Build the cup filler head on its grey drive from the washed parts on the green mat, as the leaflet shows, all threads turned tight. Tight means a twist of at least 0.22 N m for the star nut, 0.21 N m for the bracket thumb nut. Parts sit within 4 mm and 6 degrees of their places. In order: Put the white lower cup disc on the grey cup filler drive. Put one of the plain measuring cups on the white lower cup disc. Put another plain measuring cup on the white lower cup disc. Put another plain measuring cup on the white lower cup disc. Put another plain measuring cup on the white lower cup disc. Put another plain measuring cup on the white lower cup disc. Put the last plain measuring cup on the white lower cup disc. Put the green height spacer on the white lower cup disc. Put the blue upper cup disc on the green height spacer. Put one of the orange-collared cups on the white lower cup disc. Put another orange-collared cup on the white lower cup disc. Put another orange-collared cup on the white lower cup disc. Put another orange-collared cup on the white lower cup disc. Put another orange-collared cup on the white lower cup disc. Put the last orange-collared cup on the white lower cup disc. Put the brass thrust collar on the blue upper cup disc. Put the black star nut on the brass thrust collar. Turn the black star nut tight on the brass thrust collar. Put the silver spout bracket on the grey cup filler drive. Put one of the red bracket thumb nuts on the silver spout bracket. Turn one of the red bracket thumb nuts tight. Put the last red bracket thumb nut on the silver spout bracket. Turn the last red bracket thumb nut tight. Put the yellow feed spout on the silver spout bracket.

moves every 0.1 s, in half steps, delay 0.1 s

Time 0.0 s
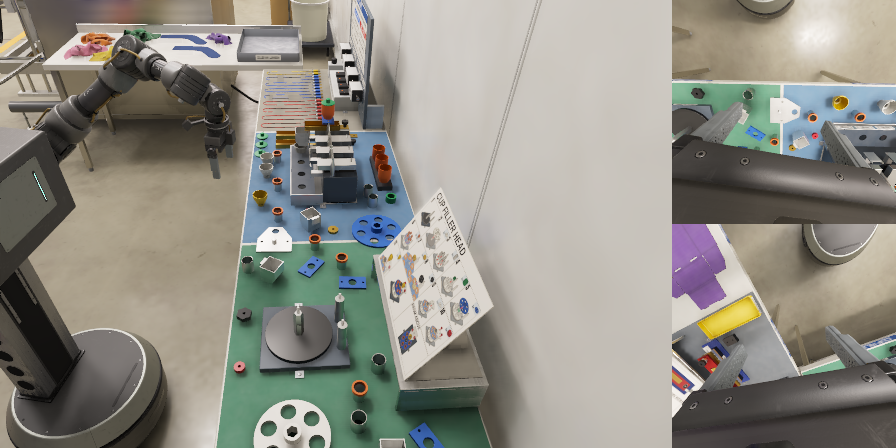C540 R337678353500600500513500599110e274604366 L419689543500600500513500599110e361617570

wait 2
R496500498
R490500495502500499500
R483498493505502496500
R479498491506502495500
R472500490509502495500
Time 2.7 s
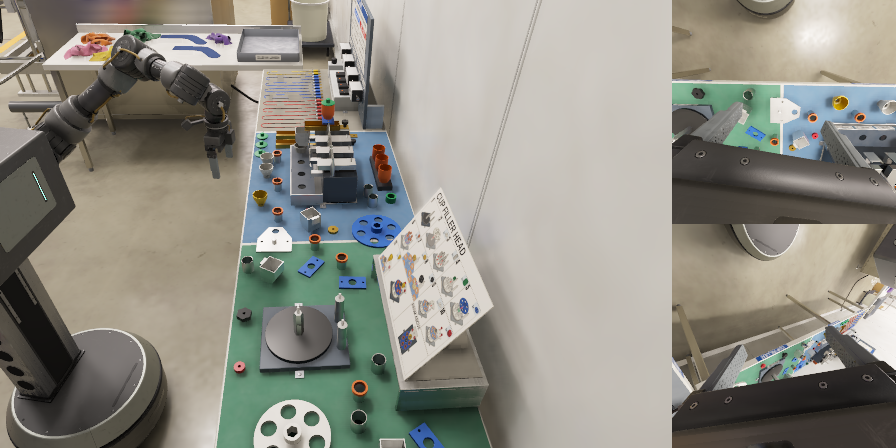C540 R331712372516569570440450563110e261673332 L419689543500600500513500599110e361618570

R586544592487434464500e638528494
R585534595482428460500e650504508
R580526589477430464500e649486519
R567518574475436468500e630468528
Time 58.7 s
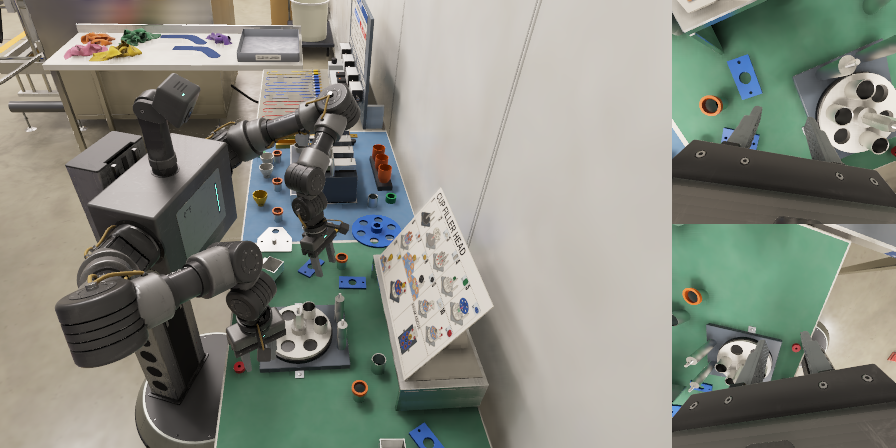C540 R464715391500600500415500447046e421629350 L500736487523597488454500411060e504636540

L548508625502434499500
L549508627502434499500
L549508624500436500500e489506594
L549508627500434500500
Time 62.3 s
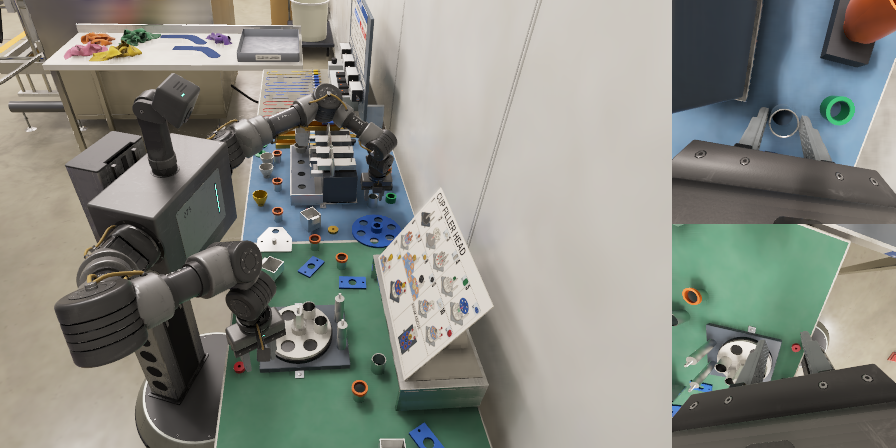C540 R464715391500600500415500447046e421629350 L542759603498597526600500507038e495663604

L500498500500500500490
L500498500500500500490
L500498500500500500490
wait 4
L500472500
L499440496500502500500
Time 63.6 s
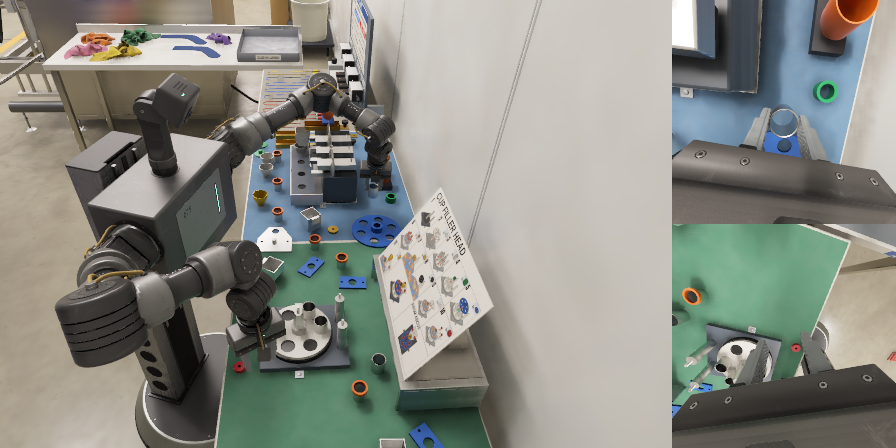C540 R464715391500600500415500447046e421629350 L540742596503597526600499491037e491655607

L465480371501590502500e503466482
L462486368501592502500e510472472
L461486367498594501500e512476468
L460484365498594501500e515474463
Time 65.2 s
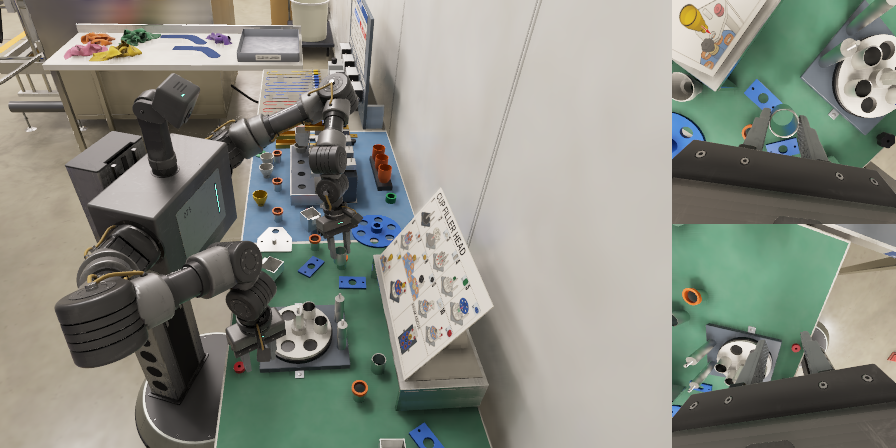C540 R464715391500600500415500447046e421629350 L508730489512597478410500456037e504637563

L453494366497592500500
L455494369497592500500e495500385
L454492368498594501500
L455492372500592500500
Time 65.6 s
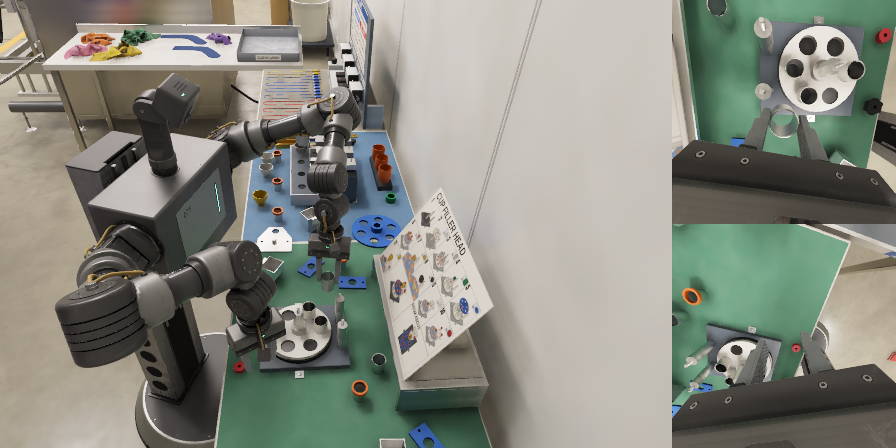C540 R464715391500600500415500447046e421629350 L499729462495597475402500520037e506638541

L455494372500592500500
L458500378499588498500
L467522407497570500500
L479548439497546500500
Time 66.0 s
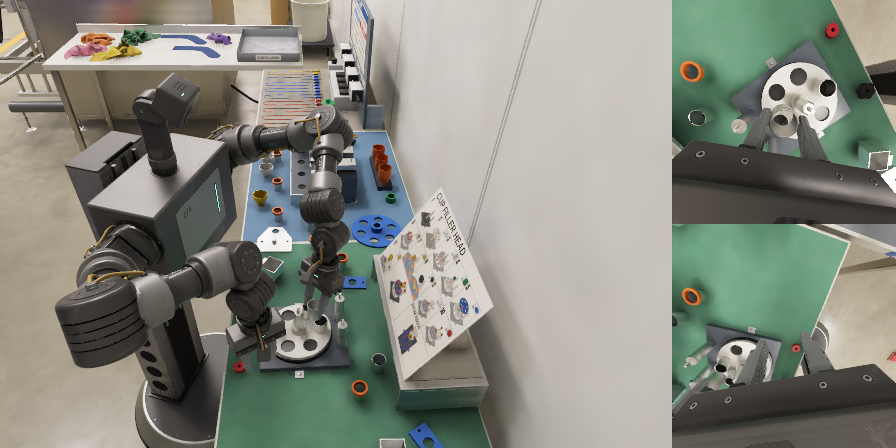C540 R464715391500600500415500447046e421629350 L489730435480597484436500577037e496640507

L490568474500522500500
L499570493
L503566503
L501552502
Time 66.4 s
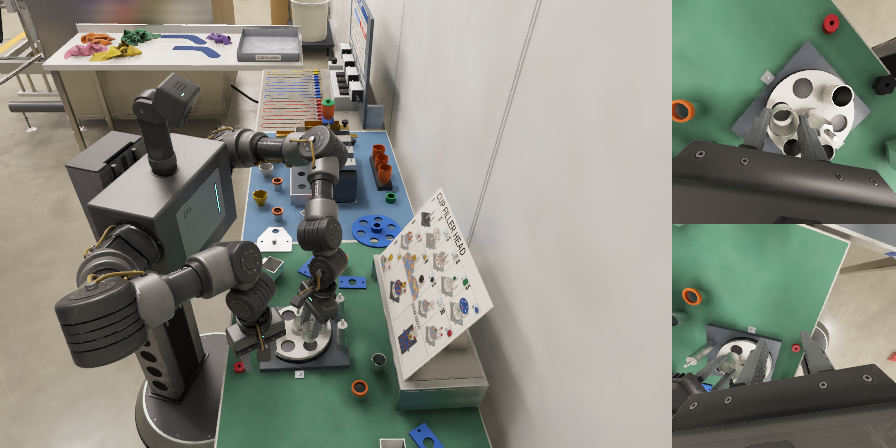C540 R464715391500600500415500447046e421629350 L488742431478597486444499583037e495647500

L498532501499500498500
hold
hold
hold
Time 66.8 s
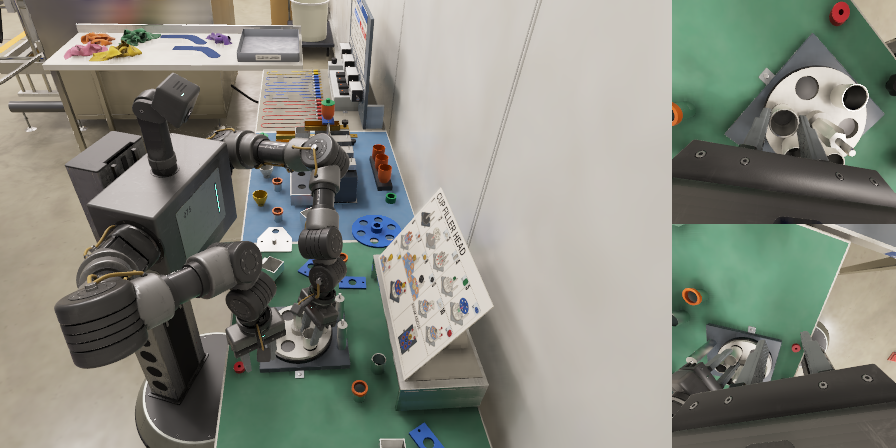C540 R464715391500600500415500447046e421629350 L488748431479597486444500583037e496652499

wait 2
L503500500
L503504500
L501508502
L501510502
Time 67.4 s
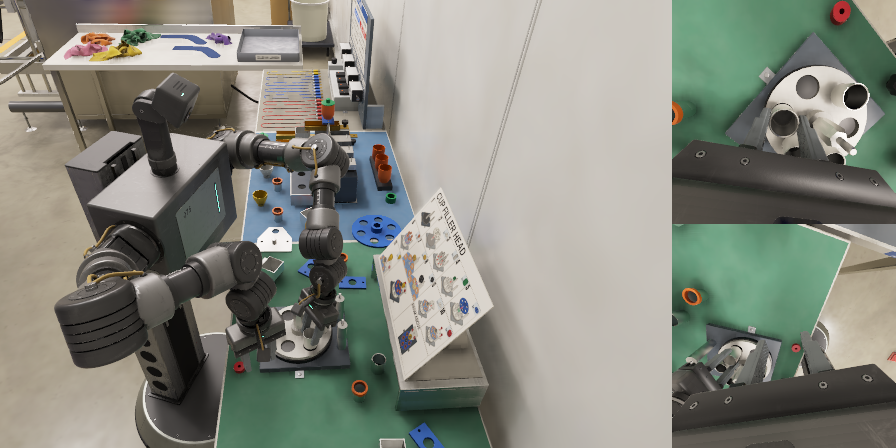C540 R464715391500600500415500447046e421629350 L489748431479597486444500583037e496652499

L501510502
L500512500
L500512500
L500510500
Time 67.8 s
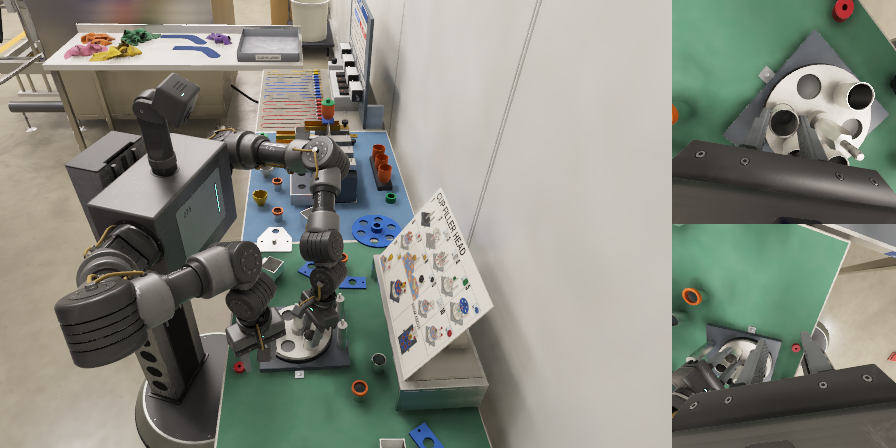C540 R464715391500600500415500447046e421629350 L489751432479597486444500583037e497654499

L500506500
hold
hold
hold
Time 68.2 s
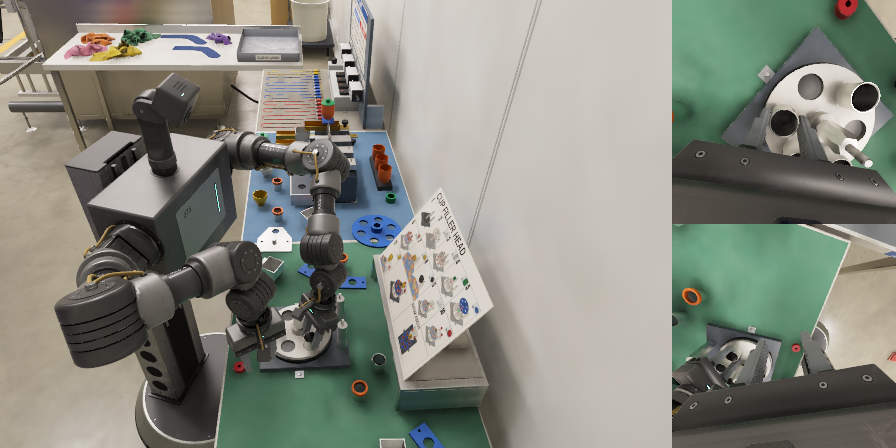C540 R464715391500600500415500447046e421629350 L489752431479597486444500583037e497655498

L500500500498500501510
L500500500498500501509
hold
L498500501
hold
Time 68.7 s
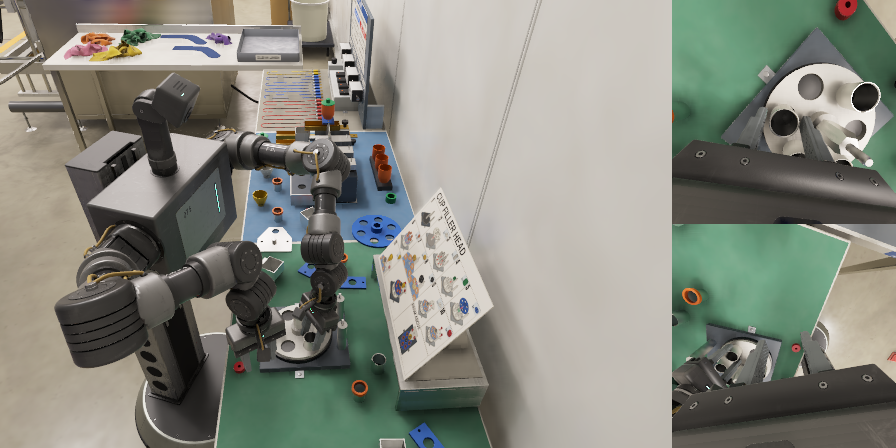C540 R464715391500600500415500447046e421629350 L489752431478596485444500583046e497655499

hold
hold
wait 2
L500474500
L503444503
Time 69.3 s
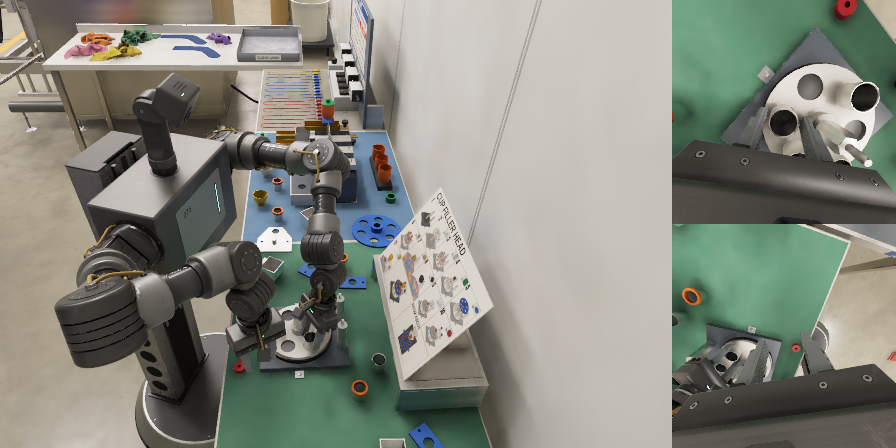C540 R464715391500600500415500447046e421629350 L488752432478596485444500583046e497655499

L509414516500494500500
L516402534501486502500
L532420567501472502500
L547450597500460500500
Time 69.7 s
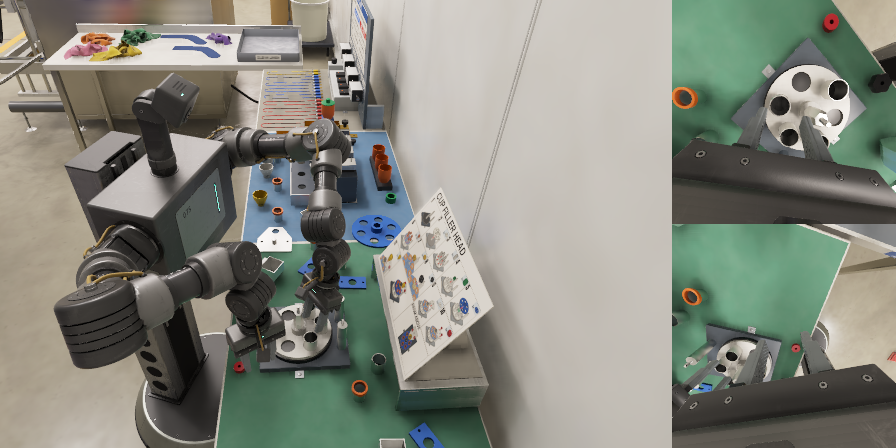C540 R464715391500600500415500447046e421629350 L491735436479596484438500579046e497644505

L556470610500456500500e532470623
L560472615500454500500
L556472613501452502500
L553470613501454502500
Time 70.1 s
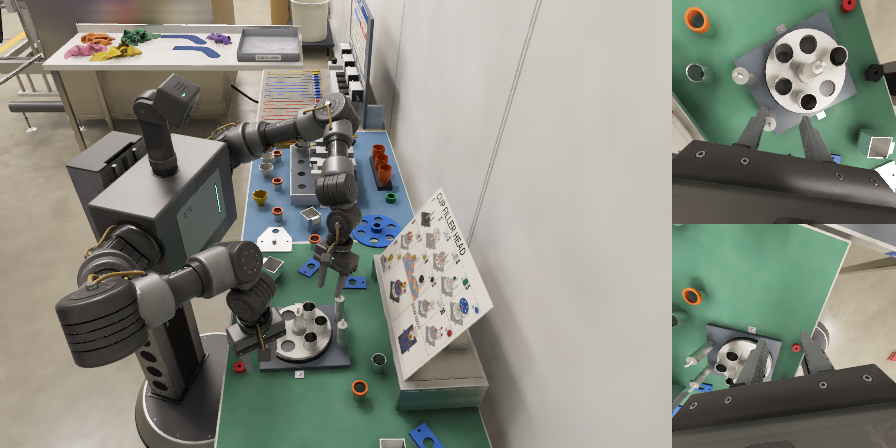C540 R464715391500600500415500447046e421629350 L503727461486596477415500552046e504637536

L556472613503454500500
L559472613502454499500
L562474611500452500500
L568474608500452500500e482490601
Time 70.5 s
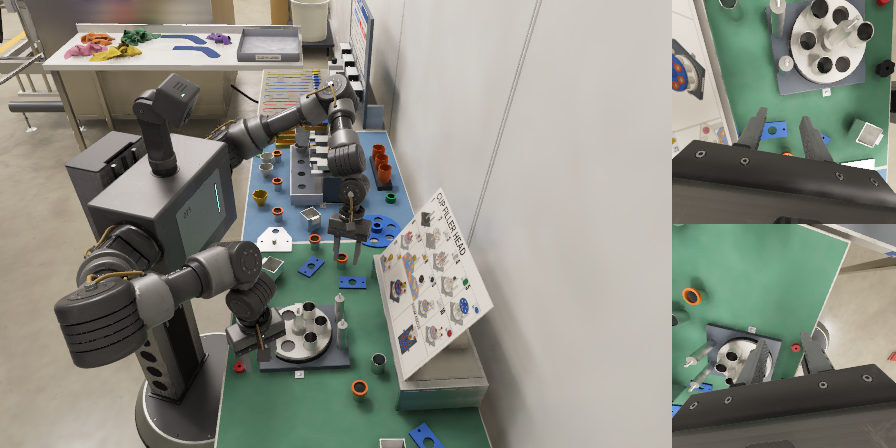C540 R464715391500600500415500447046e421629350 L515721484495596474402500521046e504635560

L577474600501454502500
L586476592503452500500
L598478585503452500500
L607480577502452499500
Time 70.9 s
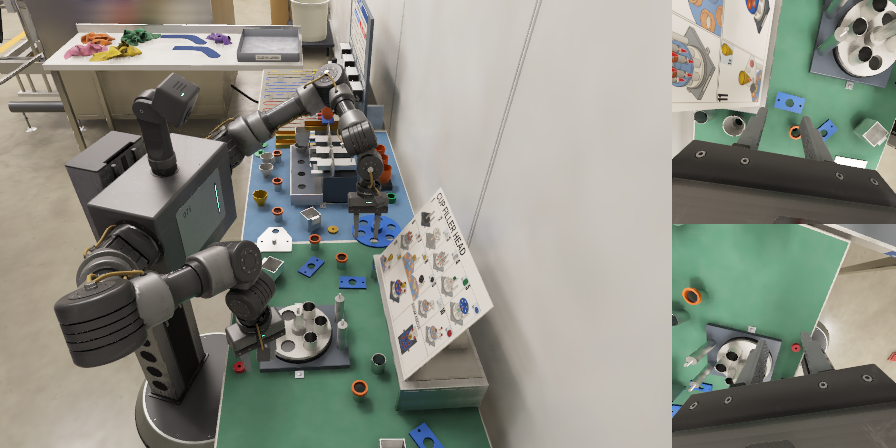C540 R464715391500600500415500447046e421629350 L532716503503597474401499488046e500634575

L610480569502454499500
L612482565500454500500
L613488563502454499500
L608504560502456499500
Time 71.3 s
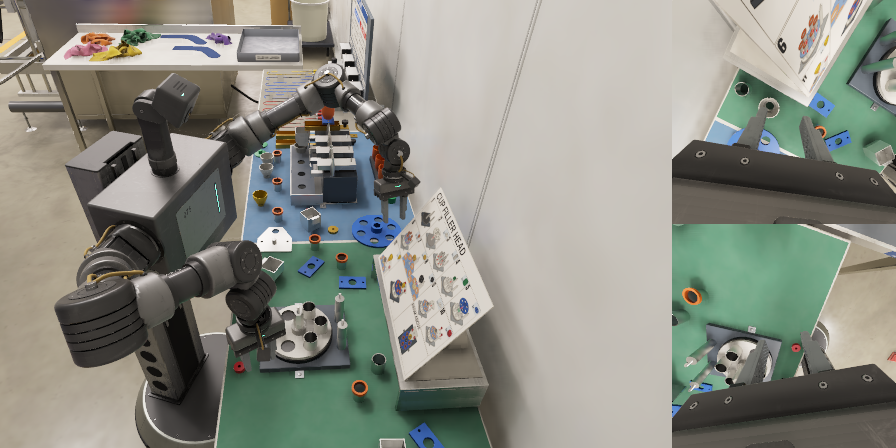C540 R464715391500600500415500447046e421629350 L555713517510597476410499456046e501636575

L575548541502468499500
L540590521500484497500
L514594507
L504570502
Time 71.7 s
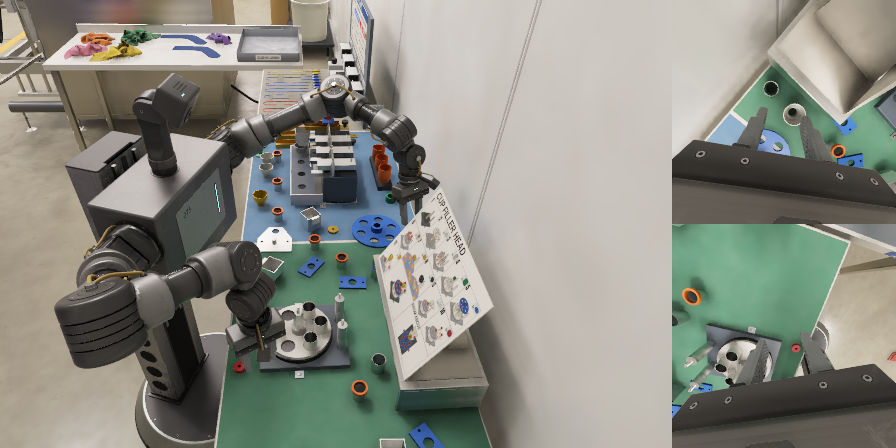C540 R464715391500600500415500447046e421629350 L565726524514597479418500443046e505645574

L497534497
L497512497500500500500
hold
hold
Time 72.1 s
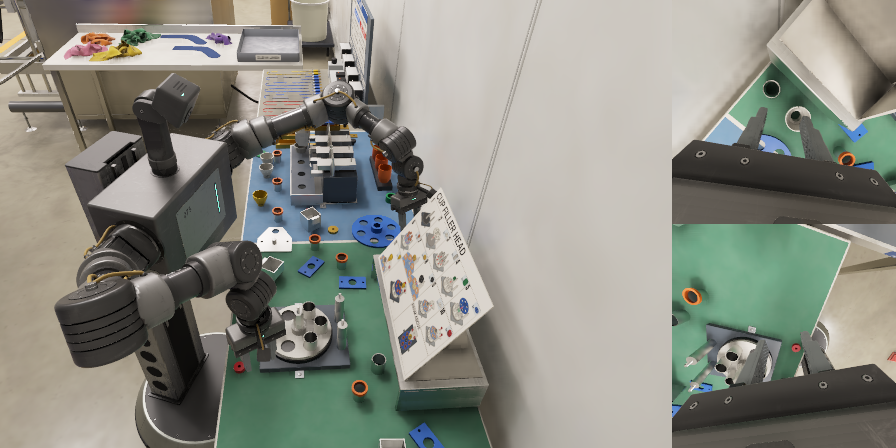C540 R464715391500600500415500447046e421629350 L565731523514597479418500443046e506648575

hold
B504500500
L499500498 B515500500
B527500498
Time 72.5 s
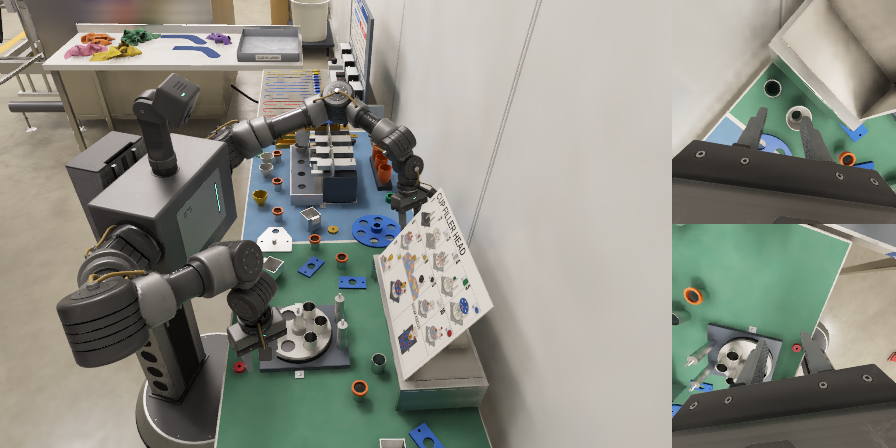C540 R465715391500600500416500446046e422629350 L565730524515597479418500443046e506648575

B530499492
B523499490
hold
hold
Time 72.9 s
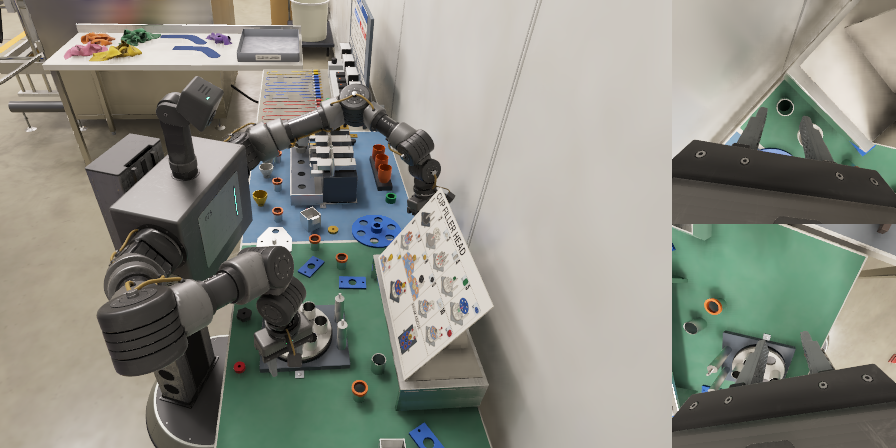C540 R478716388499600500416499446046e434629347 L578733521514597479418499443046e516648573

hold
hold
hold
hold
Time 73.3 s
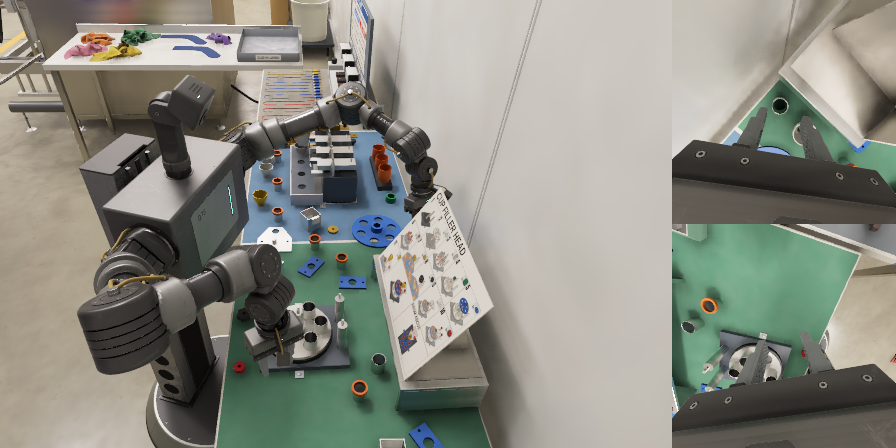C540 R474714388500600500415500447046e432629347 L575730521515596478418500443046e517648571

hold
hold
hold
hold
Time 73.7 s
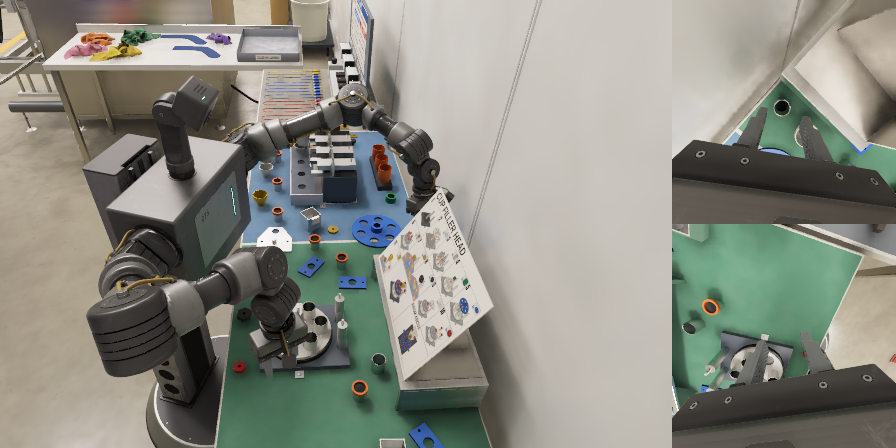C540 R475715388500600500416500446046e433629347 L576731521515597479418500443046e517648572

hold
L503512497 B500500500
L500524497
L497554497
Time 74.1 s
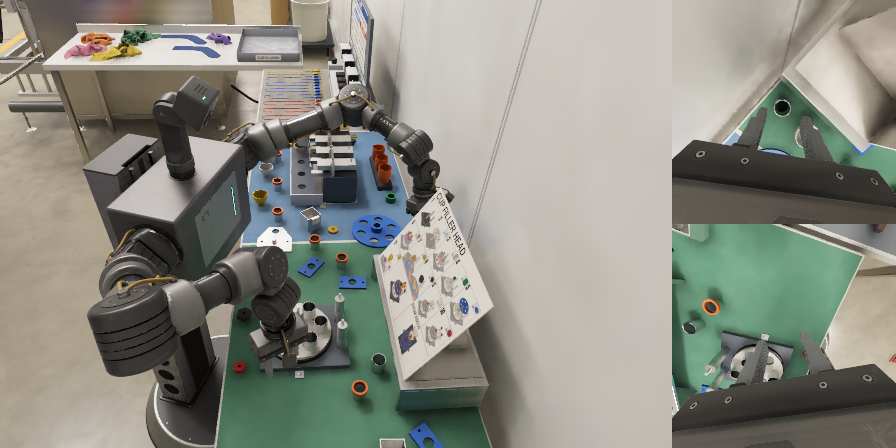C540 R476715388500600500416500446046e433629347 L576732520514597479418500443046e517648572

L499582498500502500514
L502580499
L502558499
L500528500
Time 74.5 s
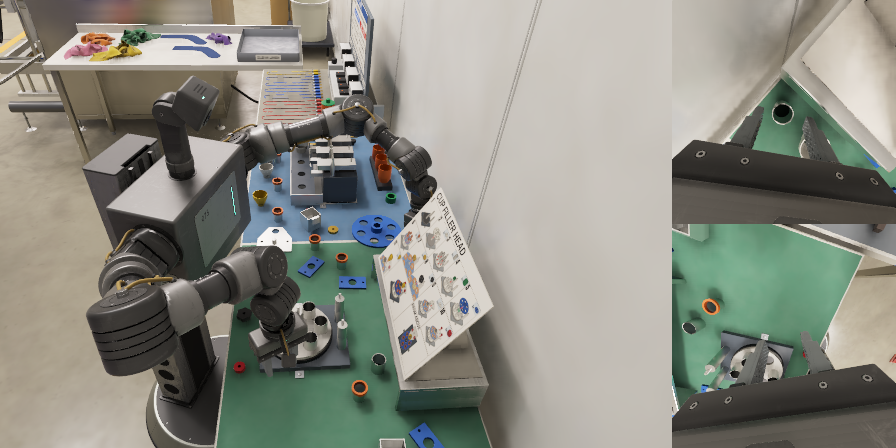C540 R476715388500600500416500446046e433629347 L577748520514597479417500444060e520658571

L497508500
hold
hold
hold
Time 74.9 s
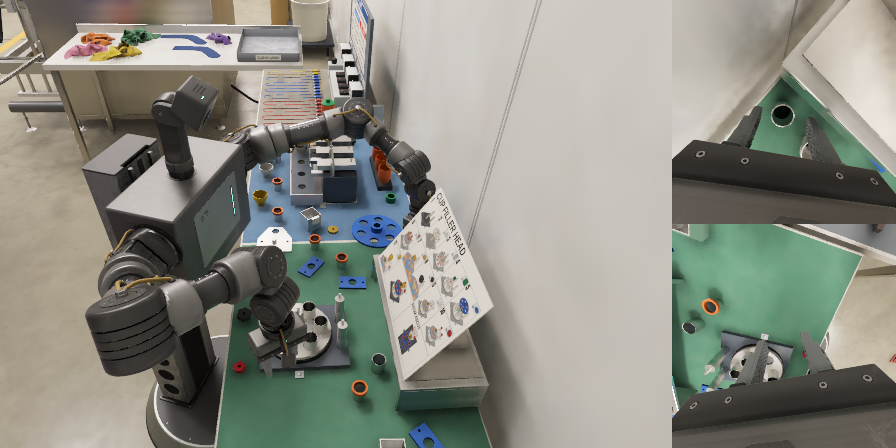C540 R475715388500600500416500446046e433629347 L576749520514597479417500444060e520659571

hold
hold
L500520500
L500542500
L498554501
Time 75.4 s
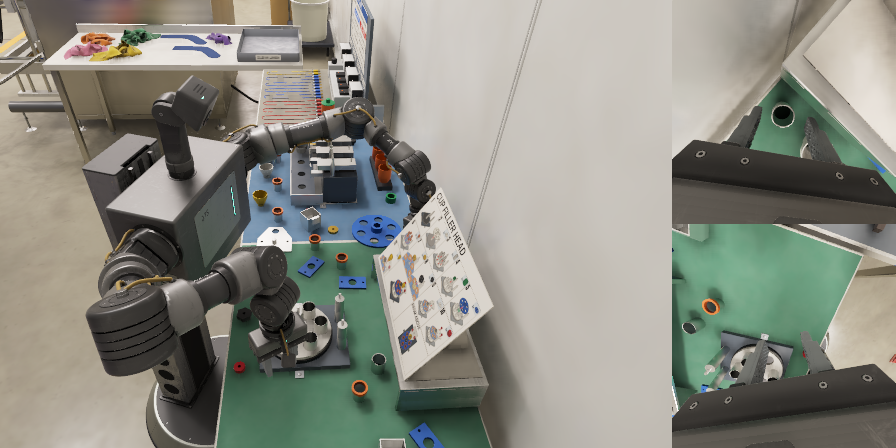C540 R475715388500600500416500446046e433629347 L576750520514597479417500444060e520660571

L498548501
L497528500
L499510498
hold
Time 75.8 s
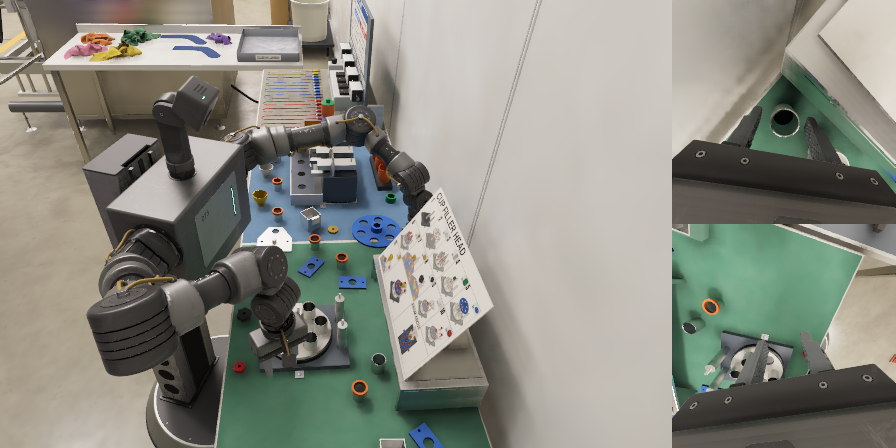C540 R476715388500600500416500446046e433629347 L576759520514597479417500444060e522665570

L500500500500500500460
L500500500500500500460
L500500500500500500460
hold
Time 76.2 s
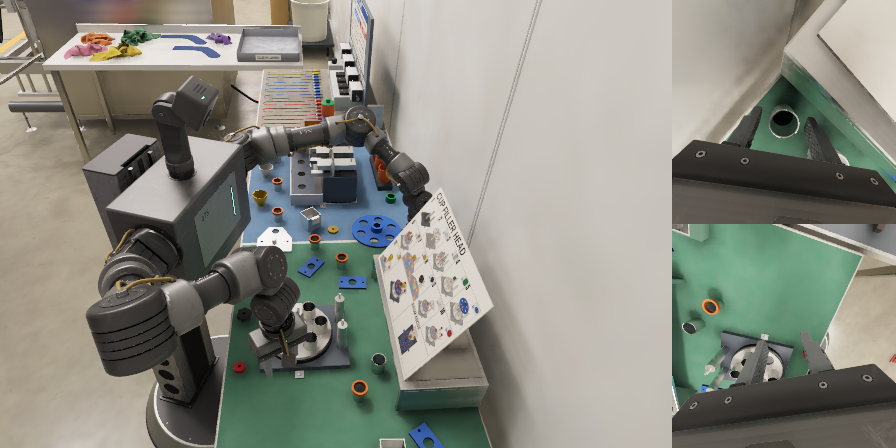C540 R475715388500600500416500446046e433629347 L576759520514597479417500444052e522666570

L500498500500500500460
L500500500500500500490
L500500500500500500490
L498500501500500500490
hold
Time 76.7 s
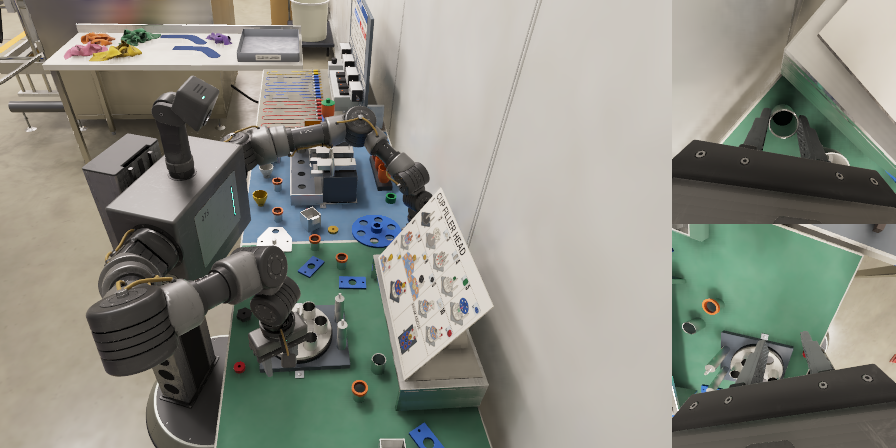C540 R475715388500600500416500446046e433629347 L576759520514597479417500444037e522666570

hold
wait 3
L500472500
L497442500
L482410497500496500500
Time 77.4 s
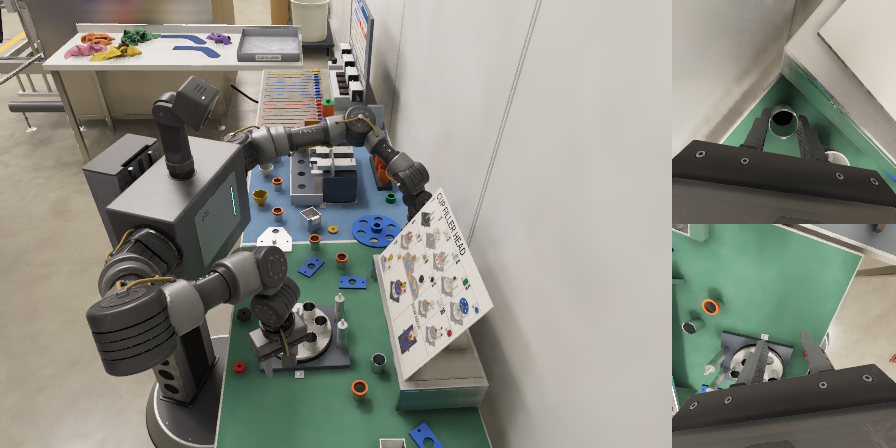C540 R476715388500600500416500446046e433629347 L576756520514597479417500444037e521662571

L458400497500490500500e477432531
L421420497500484500500e470440547
L391450497500478500500e468458554
L373470497500474500500
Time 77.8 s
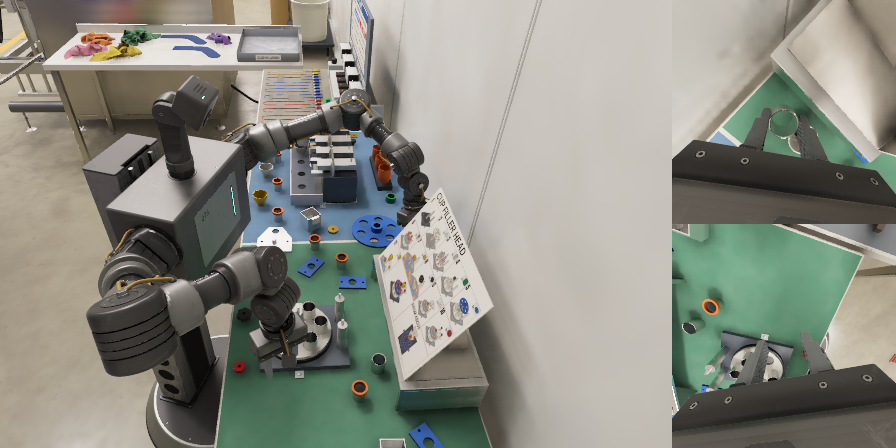C540 R475715388500600500416500446046e433629347 L568740519516597479421500439037e517653577

L372474492500474503500
L371474482500474503500
L374476471501472502500e494464484
L378480455501472502500e505454451
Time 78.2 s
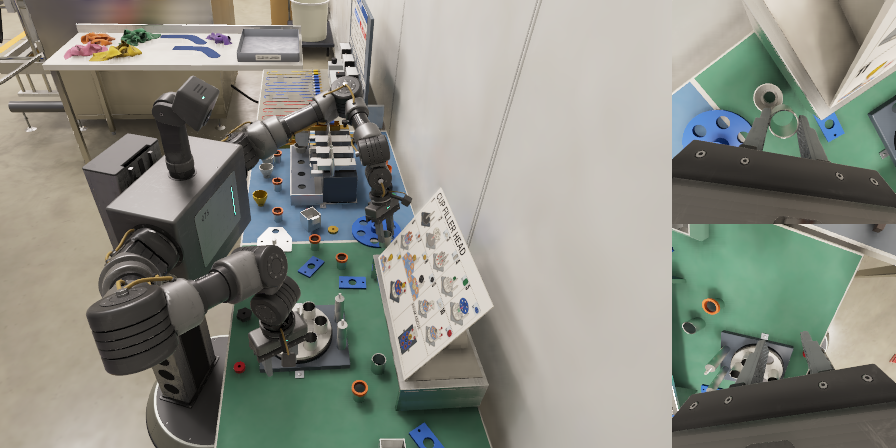C540 R475715388500600500416500446046e433629347 L539734517520596483435500424037e512646584

L384484439501472502500e514450416
L393486423501472502500e517448379
L401490414501472502500e512448352
L406492404500474500500e502450334
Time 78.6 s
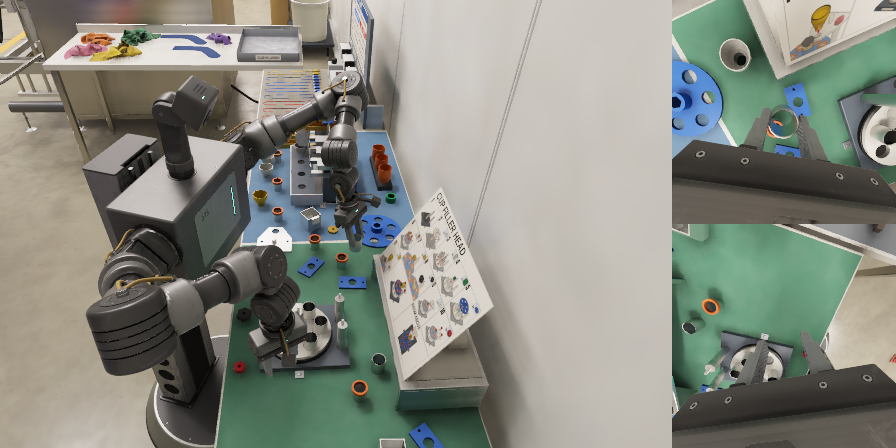C540 R475715388500600500416500446046e433629347 L517731504523597488452500413037e514635561

L409494404500474500500e486456332
L410494403498474501500e469460333
L410492403498474501500
L409492404498474501500
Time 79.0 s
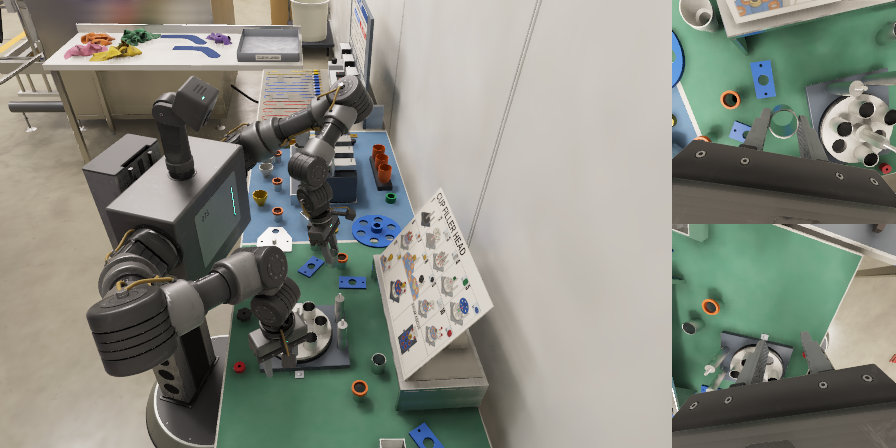C540 R475715388500600500416500446046e433629347 L499729484525597492468500405037e509627527

L409494404500472500500
L412494404500472500500
L416500409500476500500
L437524433498482501500e447518408
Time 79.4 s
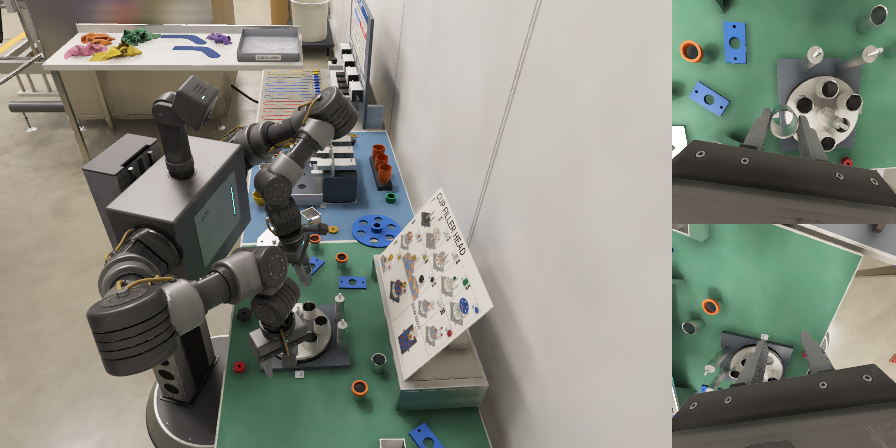C540 R475715388500600500416500446046e433629347 L483728467526597496485500401037e498625505

L459552459498488501500e470538428
L483568483e492552448
L496568495e514566464
L500562500e526572475
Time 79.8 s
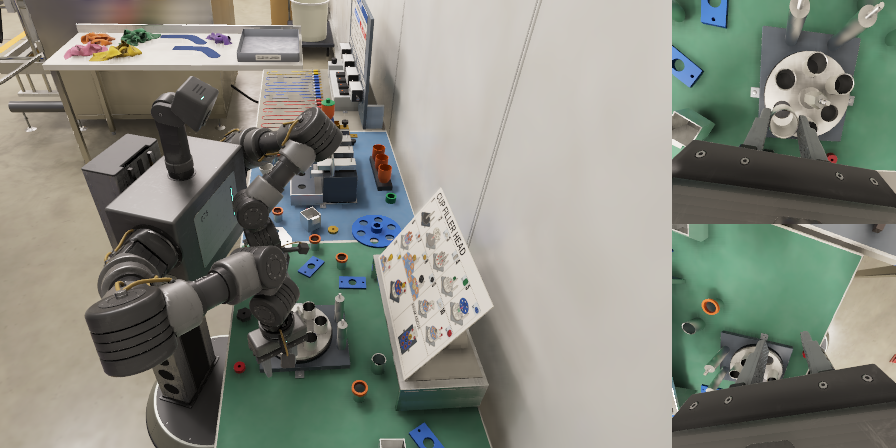C540 R475715388500600500416500446046e432629347 L473737457526597499494500400037e491631489

L501552502e520562480
L501530502
hold
hold
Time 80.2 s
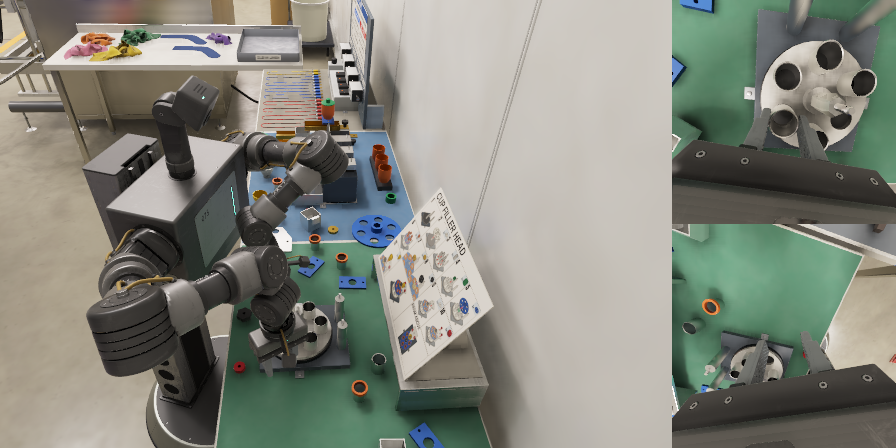C540 R475715388500600500416500446046e433629347 L473747457526597498494500400037e495643485

hold
hold
L498500501
L496502498
L496506498
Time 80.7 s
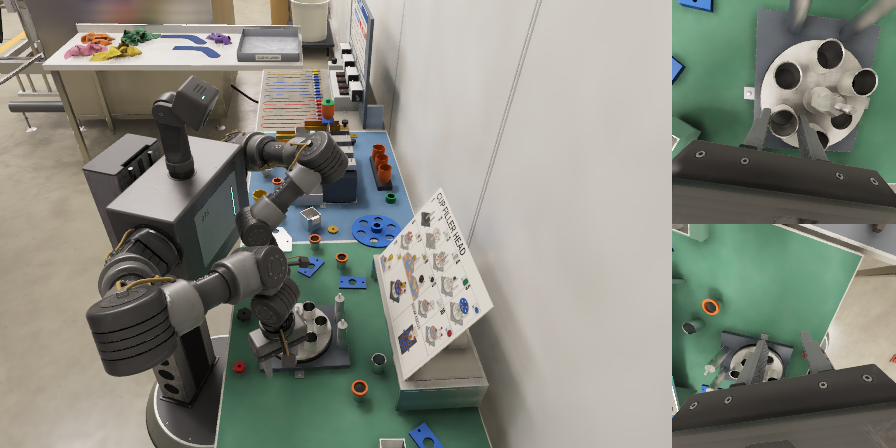C540 R475715388500600500416500446046e433629347 L473747457526597498494500400037e494643484

L499508498
L500510500
L500512500
L500512500
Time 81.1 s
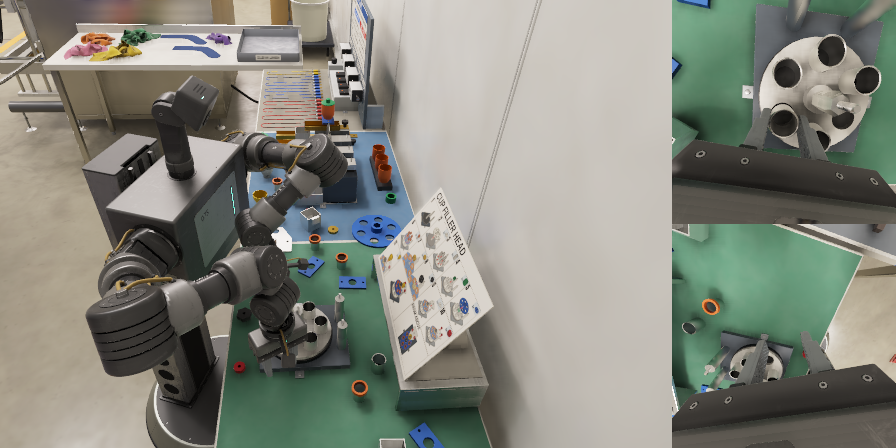C540 R475715388500600500416500446046e433629347 L473749457526597498494500400037e494644483

L500500500
hold
hold
hold
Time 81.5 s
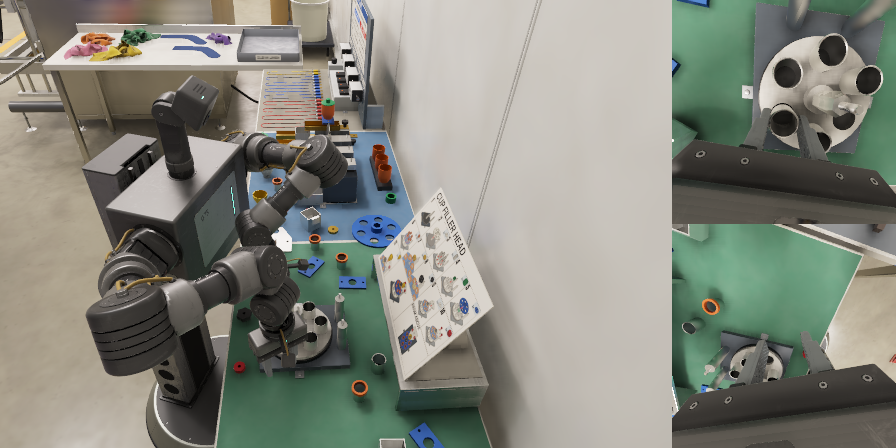C540 R475715388500600500416500446046e433629347 L473749457526597498494500400037e495644484

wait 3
L498498501
L498496501
L498498501
L500502500
